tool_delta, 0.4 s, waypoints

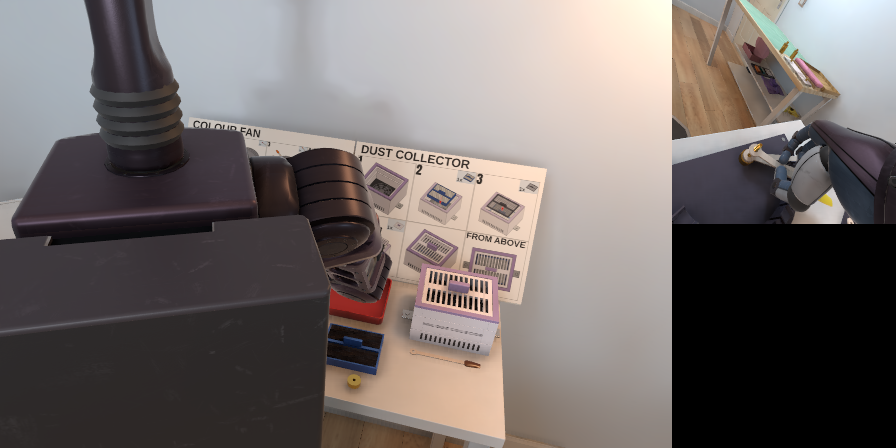R -265 693 706, -5 100 -3, -95 -5 -30, 0, tips 15 30 91, 17 46 92, 6 37 53, -8 34 48, -18 31 46. Base. Camera 722, 3 55 84, 100 -5 0

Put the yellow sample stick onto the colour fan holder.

R501499510500500500500t501505498i500495497m500500500r500500500l500500500 B500500500
